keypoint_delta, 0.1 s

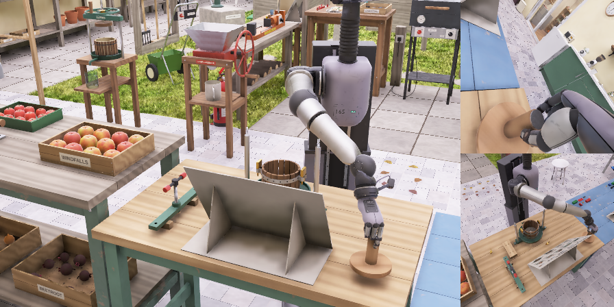R 374 817 1256, 0 100 0, 8 0 -100, 15, tips 13 20 104, 12 58 105, 6 36 55, -8 34 50. Base. Camera 938, -1 40 92, 100 2 0

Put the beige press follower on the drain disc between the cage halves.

R515438555501500486499500514t502519494i503480494m500500500r500501499 B500500500
